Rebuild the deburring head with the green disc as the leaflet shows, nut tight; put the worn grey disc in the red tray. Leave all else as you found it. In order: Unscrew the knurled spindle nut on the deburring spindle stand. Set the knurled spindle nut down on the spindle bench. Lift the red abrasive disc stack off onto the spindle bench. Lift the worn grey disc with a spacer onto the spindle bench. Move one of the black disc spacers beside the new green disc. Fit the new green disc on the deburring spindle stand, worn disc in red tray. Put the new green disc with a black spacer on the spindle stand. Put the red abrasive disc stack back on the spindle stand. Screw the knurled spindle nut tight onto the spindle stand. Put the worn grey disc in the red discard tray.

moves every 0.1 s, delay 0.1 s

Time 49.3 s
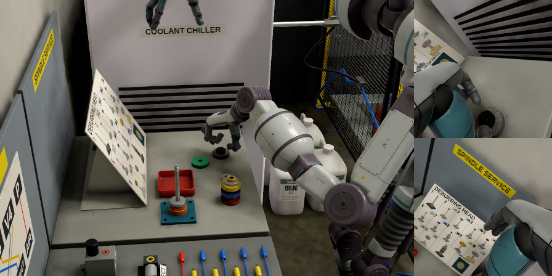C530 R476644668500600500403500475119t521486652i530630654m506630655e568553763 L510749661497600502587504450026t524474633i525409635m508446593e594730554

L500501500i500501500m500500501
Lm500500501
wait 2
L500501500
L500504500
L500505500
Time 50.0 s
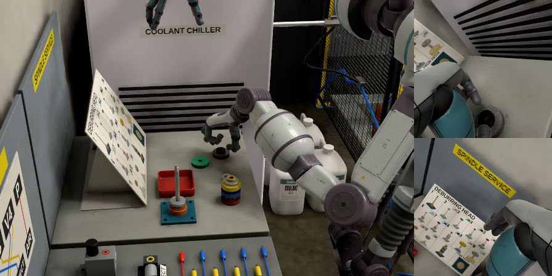C530 R476644668500600500403500475119t521486652i530630654m506630655e568553763 L510750661497600502587504450024t524473633i525410635m508446593e594730554

L500506500
L500505500
L501506500
L500505500
L500506500
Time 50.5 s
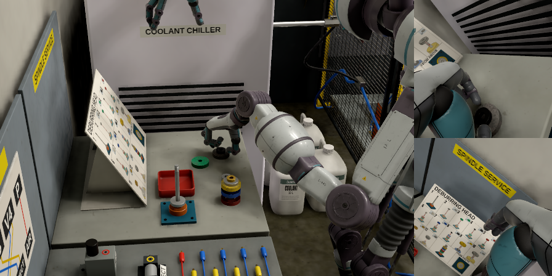C530 R476645668500600500403500475119t521486652i530630654m506630655e568553763 L511753661497600502587504450024t524473633i525410635m508446593e596731554

L500505500
L500505499
L500500500
Lt500501501
hold
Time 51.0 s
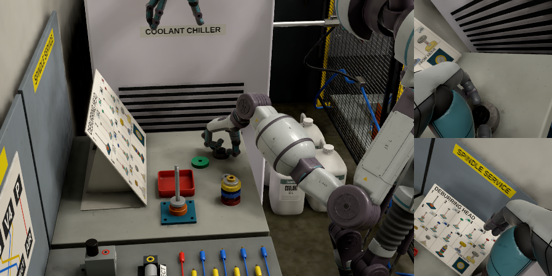C530 R476645668500600500403500475119t521486652i530630654m506630655e568553763 L511754661497600502587504450025t524473633i525411635m508446593e596731554

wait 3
Lt500499500
Lt499496500i500504500
L499500499t500495500
Li501505500
Lt500497500i500505500
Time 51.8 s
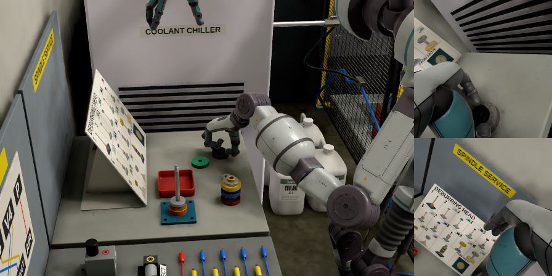C530 R476645668500600500403500475119t521486652i530630654m506630655e568553763 L510754661497600502587504450019t524469633i525415635m508446593e596731554

Li501505500
Lt500498500i501505500
Lt500502500i500501500
Lt500500499i500501499m500500498
Lt500498499i500502499m500501496
hold
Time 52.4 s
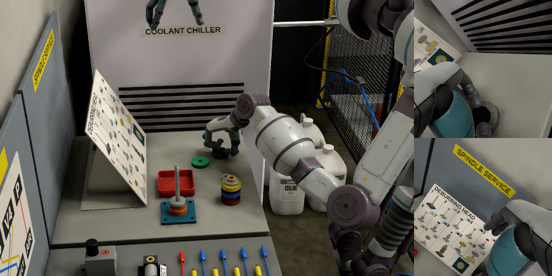C530 R476645668500600500403500475119t521486652i530630654m506630655e568553763 L510754661497600502587504450016t524469633i526419635m508446592e596731554

Lt500496499i500504499m500500496
Lm500500496
Li501505499m500500496
Lm500500496
Lm500500496
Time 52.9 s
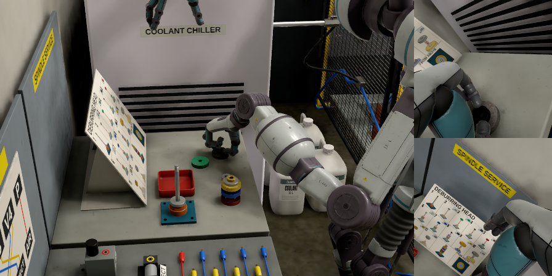C530 R476644668500600500403500475119t521486652i530630654m506630655e568553763 L510754661497600502587504450013t524466633i526419635m508446586e596731554

L500494500
L498485499m500500497
L492482494
L485487488500498499500m500499498
L477492481500497499500
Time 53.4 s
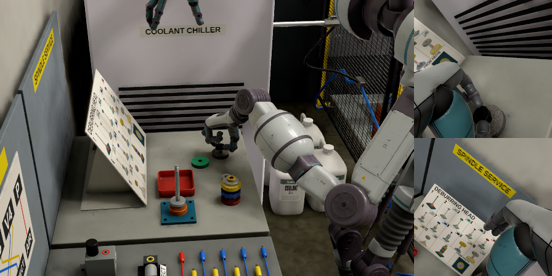C530 R476644668500600500403500475119t521486652i530630654m506630655e568553763 L509749660496600502587504450013t524466633i526419636m509446581e594730553

L470495475500497500500m500498498
L471499475500497500500
L475503479500497500500
L483508487
L491514493
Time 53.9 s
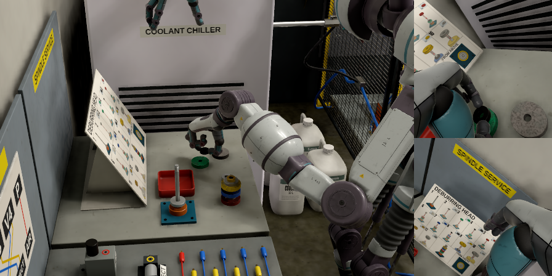C530 R476645668500600500403500475119t521486652i530630654m506630655e568553763 L494748647497600501589503455014t524466633i526419636m508444578e590725550

L497514497
hold
hold
hold
hold
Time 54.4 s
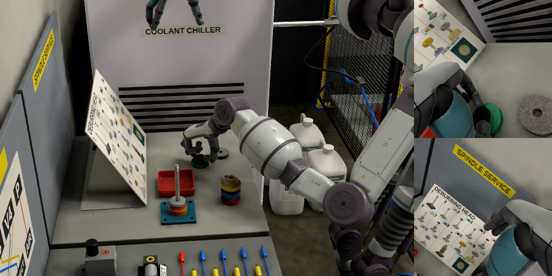C530 R476644668500600500403500475119t521486652i530630654m506630655e568553763 L493752646497600501589503455014t524466633i526419636m508444578e592726549

L500500501
L500500502
L500501502
L500503501
L500505500
L500506500
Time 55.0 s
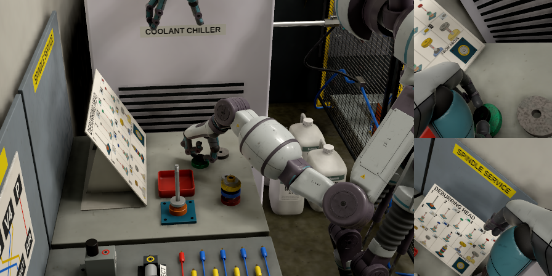C530 R476644668500600500403500475119t521486652i530630654m506630655e568553763 L493753647497600501589503455014t524466633i526419636m508444578e592727550

L500505500e501499498
L500505500e501499498
L500500500e501501501
hold
hold
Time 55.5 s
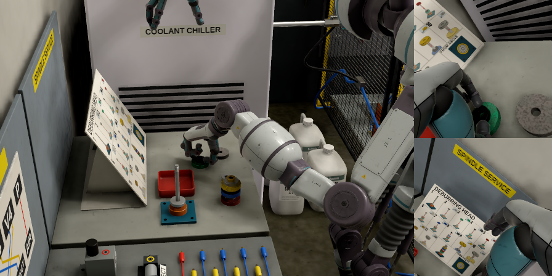C530 R476644668500600500403500475119t521486652i530630654m506630655e568553763 L493754647497600501589503455014t524466633i526419635m508444578e592726550

hold
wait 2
L500500500t500498500i500504499
L500499500t500499500i500501500
Lt500501500i500499500
hold
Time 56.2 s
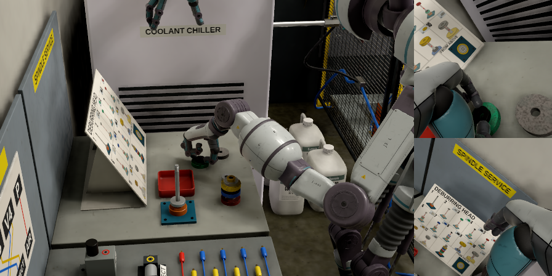C530 R476645668500600500403500475119t521486652i530630654m506630655e568553763 L493754647497600501589503455015t524467633i526418636m508444578e592727550

L500499500t500501499
L500497500t500501500i500499500
L500490500t500504500i500497499
L500483500500499500500t500508502i499492499m500501504
L499478500t500506500m500502509
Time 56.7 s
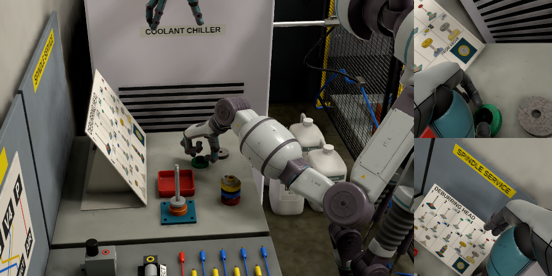C530 R476644668500600500403500475119t521486652i530630654m506630655e568553763 L493750647497600502590503456022t524472634i526414635m508444579e591726550

L500478500t500502500i499496500m500502509
L500486500500500500500m500500509
hold
Lm500500504
Li500501500m500500502
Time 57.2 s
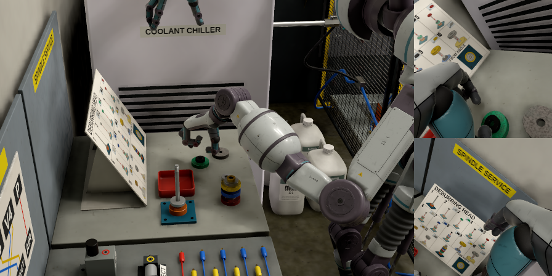C530 R476645668500600500403500475119t521486652i530630654m506630655e568553763 L493744647497600502590504456026t524474634i525410635m508445591e589724550

hold
Lt500502504i500496506m500500505
Lt500512515i500483517m499496525
Lt502527519i502469518m497470551
Lt501533513i504471510m497441552
Lt498525504i505480501m499432532
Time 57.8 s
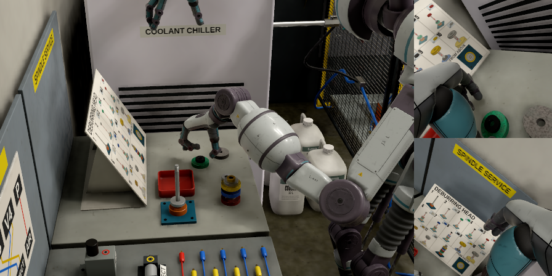C530 R476645668500600500403500475119t521486652i530630654m506630655e568553763 L493744647497600502590504456067t525494652i525383654m506430635e589724550

Lt496512499m500461511
Lt497505498m500479500
hold
Lm500494499
hold
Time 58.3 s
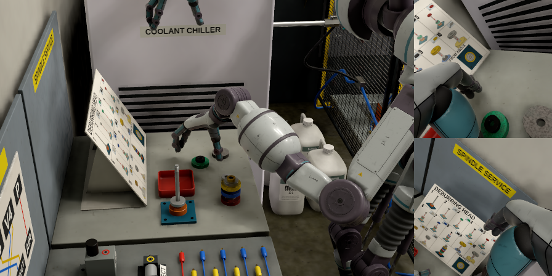C530 R476645668500600500403500475119t521486652i530630654m506630655e568553763 L493744647497600502590504456119t522513652i529370653m505371654e589724550

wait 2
L501501501499500498500t500491502i500502501m500502500
L501502501499500497500t500488502i500505501m500506500
L501502502499500498500t500486501i500508501m500509500
L501503501t500488500i500508500m500510500
L501504501t500489500i501505498m500510500
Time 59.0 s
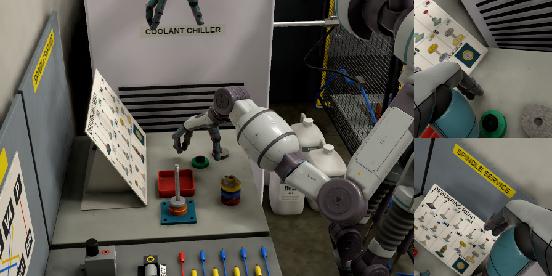C530 R476645668500600500403500475119t521486652i530630654m506630655e568553763 L494745647500600500590500456100t522500653i529381657m506378654e588724551

L502506501t499494500m500511500
L501507501t500494500i500504499m500511500
L500507501i500507500m500505500
L500508500m500505500
L501508500i500505500m500504500
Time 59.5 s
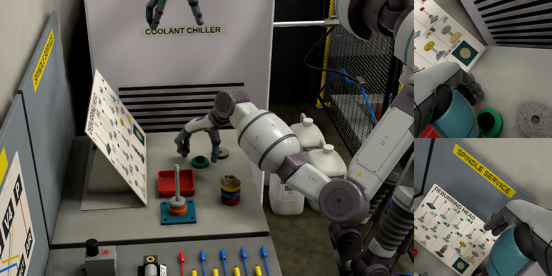C530 R476644668500600500403500475119t521486652i530630654m506630655e568553763 L494748648500600500590500456077t522489653i530391655m506392654e589725551

L501508500i500501500m500501500
L500507500t500496500i500503500m500501500
L499506500t499500500i500502500
L499504500t500499500i500501500
Lt500502500i500502500
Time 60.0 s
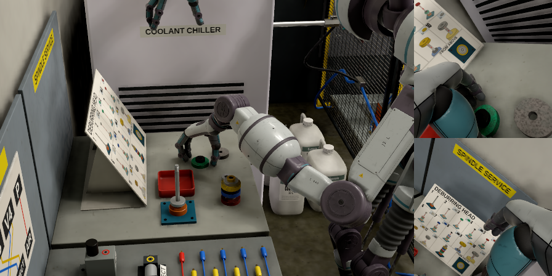C530 R476644668500600500403500475119t521486652i530630654m506630655e568553763 L494752648500600500590500456073t521487653i530394655m506395654e591726552

hold
L500500499
hold
Lt500498500i500502500m500502500
Lt500495500i500505500m500505500
Li500505500m500505500
